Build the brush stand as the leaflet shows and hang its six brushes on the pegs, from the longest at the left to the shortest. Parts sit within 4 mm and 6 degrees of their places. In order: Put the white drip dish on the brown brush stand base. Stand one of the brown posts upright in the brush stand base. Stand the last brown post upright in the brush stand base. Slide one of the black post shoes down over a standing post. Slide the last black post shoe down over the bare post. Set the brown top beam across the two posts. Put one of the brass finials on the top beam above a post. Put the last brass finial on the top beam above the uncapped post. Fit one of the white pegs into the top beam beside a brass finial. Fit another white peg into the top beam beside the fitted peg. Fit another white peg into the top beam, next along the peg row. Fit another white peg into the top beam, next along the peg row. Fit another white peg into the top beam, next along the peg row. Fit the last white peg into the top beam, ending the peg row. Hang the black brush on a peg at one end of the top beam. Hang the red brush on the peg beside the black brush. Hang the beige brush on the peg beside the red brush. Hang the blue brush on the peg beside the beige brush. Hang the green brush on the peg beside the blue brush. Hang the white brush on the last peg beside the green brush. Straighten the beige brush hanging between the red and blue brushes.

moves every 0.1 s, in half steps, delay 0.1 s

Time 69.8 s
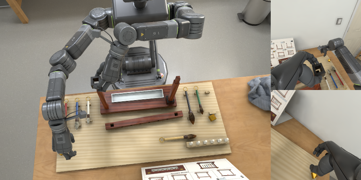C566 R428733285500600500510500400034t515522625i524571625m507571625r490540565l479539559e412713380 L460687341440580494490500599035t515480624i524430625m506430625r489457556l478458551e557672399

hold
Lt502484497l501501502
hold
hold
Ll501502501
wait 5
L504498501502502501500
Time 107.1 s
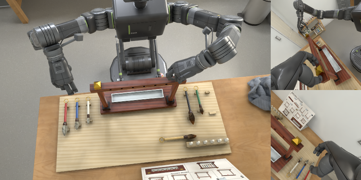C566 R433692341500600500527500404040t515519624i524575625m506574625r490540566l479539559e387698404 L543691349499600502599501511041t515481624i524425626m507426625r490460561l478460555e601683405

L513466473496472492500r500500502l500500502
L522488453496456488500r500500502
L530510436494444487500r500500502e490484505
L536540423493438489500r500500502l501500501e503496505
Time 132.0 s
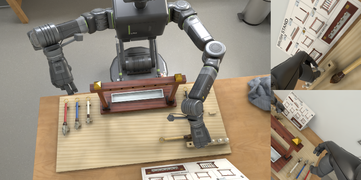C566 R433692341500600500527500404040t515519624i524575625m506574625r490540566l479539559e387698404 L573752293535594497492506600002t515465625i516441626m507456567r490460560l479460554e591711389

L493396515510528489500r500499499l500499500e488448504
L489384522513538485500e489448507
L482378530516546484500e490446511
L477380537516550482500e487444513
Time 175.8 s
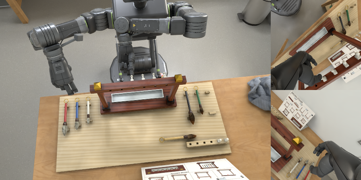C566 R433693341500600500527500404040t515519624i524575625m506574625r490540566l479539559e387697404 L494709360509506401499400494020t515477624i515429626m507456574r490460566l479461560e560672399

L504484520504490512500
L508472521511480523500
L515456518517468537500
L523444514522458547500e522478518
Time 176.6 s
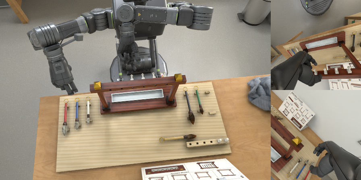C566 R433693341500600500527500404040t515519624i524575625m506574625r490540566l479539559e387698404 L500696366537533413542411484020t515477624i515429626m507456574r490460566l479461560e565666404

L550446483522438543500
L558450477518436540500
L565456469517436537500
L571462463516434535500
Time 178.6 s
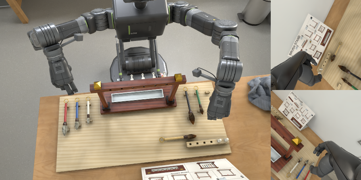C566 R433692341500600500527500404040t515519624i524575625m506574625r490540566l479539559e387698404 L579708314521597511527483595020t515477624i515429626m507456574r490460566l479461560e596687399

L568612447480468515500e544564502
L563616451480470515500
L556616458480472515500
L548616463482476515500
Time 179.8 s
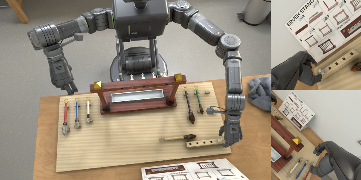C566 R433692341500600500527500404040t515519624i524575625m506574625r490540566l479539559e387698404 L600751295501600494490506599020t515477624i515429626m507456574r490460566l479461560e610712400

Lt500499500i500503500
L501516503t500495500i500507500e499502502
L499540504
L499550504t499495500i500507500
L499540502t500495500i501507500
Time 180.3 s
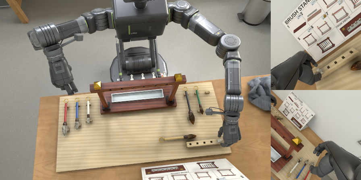C566 R433692341500600500527500404040t515519624i524575625m506574625r490540566l479539559e387698404 L600756295501600494490506599012t516473625i515435626m507456574r490460566l479461560e610712400

L501522503t500496500i501507500
L501510503t500496500i501507500
Lt500495500i501507500
Li501508499
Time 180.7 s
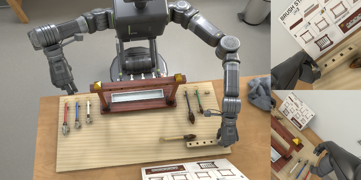C566 R433692341500600500527500404040t515519624i524575625m506574625r490540566l479539559e387698404 L600761295501600493490507599005t515469625i516442626m507456574r490460566l479461560e611715401

Li500502499
L499502502500502500500t500495498i501509497
Lt501489496i502513495m500501497r500500497l501499498
Lt501486495i503517494m500500497
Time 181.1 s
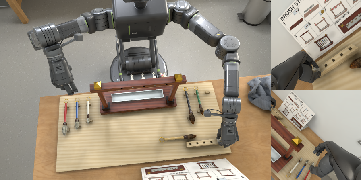C566 R433692341500600500527500404040t515519624i524575625m506574625r490540566l479539559e387698404 L600761295501600493491507599003t515468625i516444626m507456574r490460566l479461560e610715400

Lm500500497r500500497l501500497
Lm500500497r500500497l501500497
Lm500500497
Lm500500497r500500497l500500498
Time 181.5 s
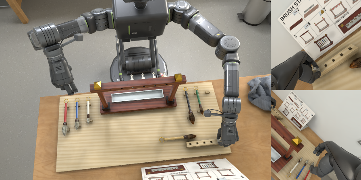C566 R433692341500600500527500404040t515519624i524575625m506574625r490540566l479539559e387698404 L600761295501600493491507599002t515467624i516444626m507456570r490460562l479461556e610715400

Lm500500497r500500497l500500498
L501500504
L501494504m500500497r500499497l500499498
L501486504
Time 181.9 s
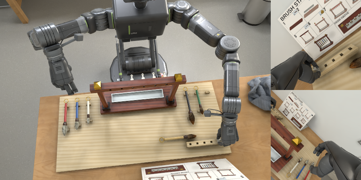C566 R433692341500600500527500404040t515519624i524575625m506574625r490540566l479539559e387698404 L600761295501600493491507599002t515467624i516444626m507456566r490460559l479461554e610715400

L501476504
L499464504m500499498r500499499l500499499
L497456503500502500500
L491448503503506497500
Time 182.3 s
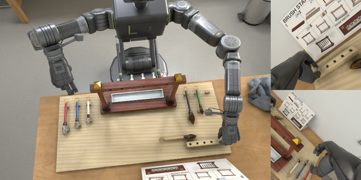C566 R433692341500600500527500404040t515519624i524575625m506574625r490540566l479539559e387698404 L600756295501600493491507599002t515467624i516444626m507455564r490459557l478459552e611714401

L481436506509516492500r499499499l500499499
L467422510515526488500
L451410515518538483500
L438404522520546479500e434442472
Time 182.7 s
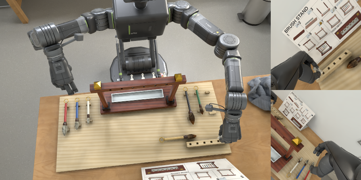C566 R433692341500600500527500404040t515519624i524575625m506574625r490540566l479539559e387698404 L596744297506600500503500600002t515467624i516445626m507455563r490458556l478458551e606709398

L427402528518550477500e432438477
L422406537516552476500
L418412544516554478500
L416418550513556479500
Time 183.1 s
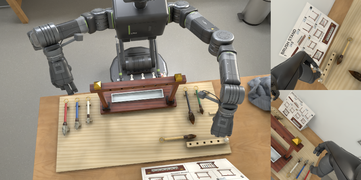C566 R433692341500600500527500404040t515519624i524575625m506574625r490540566l479539559e387697404 L582726302522597506535486593002t515467624i516445626m507455563r490458556l478458551e595697395

L413422551509556478500t502486496i502515494r500499500
L410424554506556477500
L409430558504556476500
L408434562503556478500e471458511
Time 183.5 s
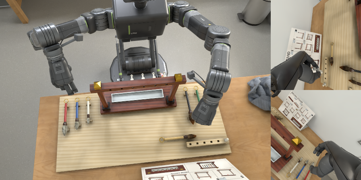C566 R433693341500600500527500404040t515519624i524575625m506574625r490540566l479539559e387698404 L566711312539592500564473572002t515468624i516445626m507455563r490457556l478458551e588689395

L407440564501556477500
L407442564497556478500
L405448565496556475500
L406452568494556475500
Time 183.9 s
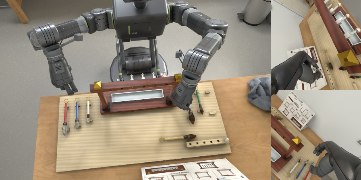C566 R433693341500600500527500404040t515519624i524575625m506574625r490540566l479539559e387698404 L548699323550585482581462545003t515468624i516445626m507455563r490457556l478458551e584681397

L406458568492556474500
L408460568488556473500e468466513
L406466568487556470500e463464515
L406470568485556468500
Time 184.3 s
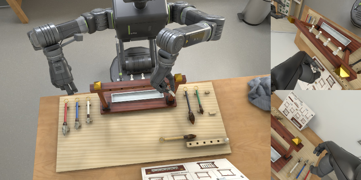C566 R433693341500600500527500404040t515519624i524575625m506574625r490540566l479539559e387698404 L529691334553573457584448516003t515468624i516445626m507455563r490457556l478458551e578675399

L406478568484554465500t503486496i502514495
L411484565482554465500
L414492562483552463500
L417498559482552458500
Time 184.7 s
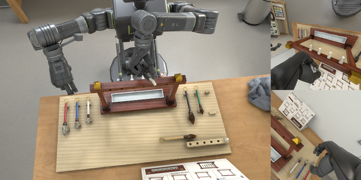C566 R433692341500600500527500404040t515519624i524575625m506574625r490540566l479539559e387698404 L510686346547554431571430494003t516468624i516445626m507455563r490457556l478458551e570669402

L418508557481552456500e444476515
L419518553480550453500e445476520
L428532546478548451500e446470528
L435546537478546451500e446480522
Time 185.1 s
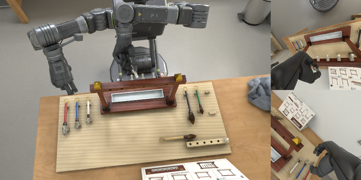C566 R433692341500600500527500404040t515519624i524575625m506574625r490540566l479539559e387697404 L494688356533531411543411485003t516468624i516445626m507455563r490457556l478458551e561665405

L449560525480542451500
L461564516483534456500e457514490
L477556507486526466500e466518487
L486540504491516476500
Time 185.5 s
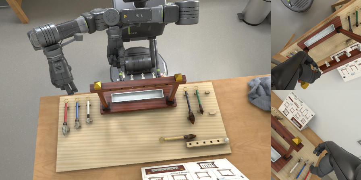C566 R433692341500600500527500404040t515519624i524575625m506574625r490540566l479539559e387698404 L483698360515511402509401490003t516468624i516445626m507455563r490457556l478458551e551663407

L495522503497508489500
hold
hold
hold
Lt501486496l501501501
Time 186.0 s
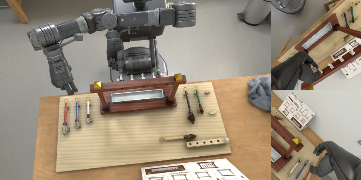C566 R433692341500600500527500404040t515519624i524575625m506574625r490540566l479539559e387698404 L481702360510508401501400492003t516468624i516445626m507455563r490457556l478458551e549665406

hold
hold
L503498503498500499500l501501501
hold
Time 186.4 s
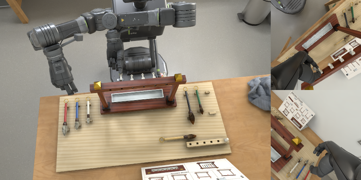C566 R433693341500600500527500404040t515519624i524575625m506574625r490540566l479539559e387698404 L481702360510508401501400492002t516467624i516445626m507455563r490457556l478459552e549665406

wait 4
L502498501
L501500498498502499500
L500502494
L500502494498502499500
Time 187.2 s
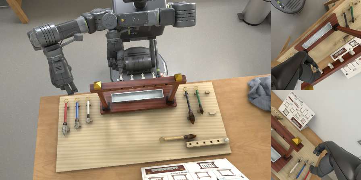C566 R433692341500600500527500404040t515519624i524575625m506574625r490540566l479539559e387698404 L481702359510507401501400493002t516467624i516445626m507455563r490457556l479460552e549665406

L503498492
L503498492
L503498491
L504498489
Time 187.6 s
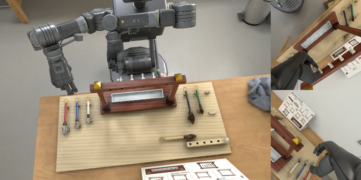C566 R433693341500600500527500404040t515519624i524575625m506574625r490540566l479539559e387698404 L481703357509506401500400494002t516467624i516445626m507455563r490457556l479460552e549665405

L504496489
L504496489
L503498491
L503498491
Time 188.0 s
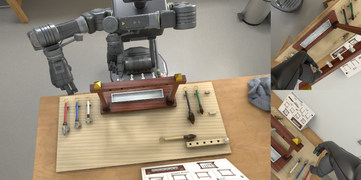C566 R433693341500600500527500404040t515519624i524575625m506574625r490540566l479539559e387698404 L482703355509506401500400494002t516467624i516445626m507455563r490457556l479460552e549666404

L503498491
L503498491
L504498489
L504498489
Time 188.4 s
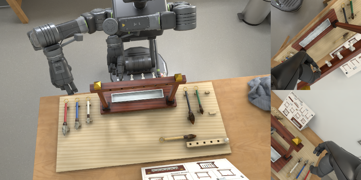C566 R433692341500600500527500404040t515519624i524575625m506574625r490540566l479539559e387698404 L482703352509506401500400494002t516467624i516445626m507455563r490457556l479460552e549667404

L503498491
L503498497
hold
hold
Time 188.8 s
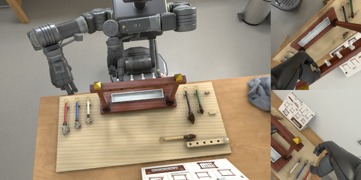C566 R433692341500600500527500404040t515519624i524575625m506574625r490540566l479539559e387698404 L482703350509506401500400494003t516468624i516445626m507455563r490457556l479460552e550667403

Lt501487496i502513495l500501501
Lt501494498i501506498
Lt500501500i500499500l500499500
Lt500501500l500499500
Lt500502500i500498500
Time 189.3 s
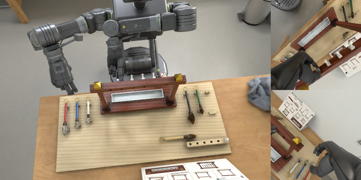C566 R433693341500600500527500404040t515519624i524575625m506574625r490540566l479539559e387698404 L482703350509506401500400494004t515469624i516444626m507455563r490457556l478460552e550667403

L502496507t500502500i500498500
L500496519t500504500i499496500
L499498535t500509500i499489499m500502503r500502503l500500502
L497504547t500509500i499487499m500501503r500501503l500500503
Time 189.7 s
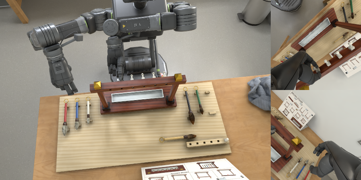C566 R433693341500600500527500404040t515519624i524575625m506574625r490540566l479539559e387698404 L482703352509506401500400494009t515472625i516441626m507455563r490457556l478459552e550667403

L498512550t500505500m500501507r500502507l501501504
L499520542t500501500i500495500e489494507
L503526528t500499500m499500506r500500504
L504522514m499500505r500500502l500500502
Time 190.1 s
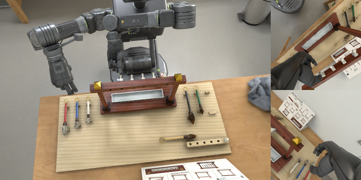C566 R433692341500600500527500404040t515519624i524575625m506574625r490540566l479539559e387698404 L481706360509506401500400494021t515478625i515429625m507457570r490459563l478460557e549666405

L503514503t500499500m500500502r500500502
L502504494m500500502l500500502
L504500489
L504498487r500500501
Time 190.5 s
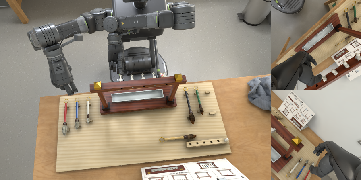C566 R433693341500600500527500404040t515519624i524575625m506574625r490540566l479539559e387698404 L481709360509506401500400494020t515478625i515429625m506457573r490459565l478460559e548666404

L504498489
L503498499
L501498509
L503500518
